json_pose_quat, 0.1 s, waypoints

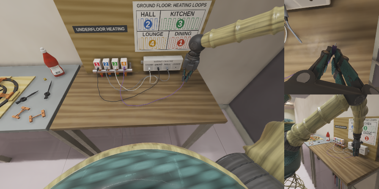R 631 -424 89, -1 -1 -100, -54 -84 1, 12. Base. Head -12 49. Camera 126 -18 593, 64 -14 -76, -22 -98 0
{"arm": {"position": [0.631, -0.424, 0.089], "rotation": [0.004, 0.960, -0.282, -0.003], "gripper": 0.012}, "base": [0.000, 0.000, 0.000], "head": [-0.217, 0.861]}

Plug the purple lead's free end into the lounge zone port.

{"arm": {"position": [0.681, -0.411, 0.087], "rotation": [0.001, 0.994, -0.112, -0.002], "gripper": 0.000}, "head": [-0.215, 0.860]}
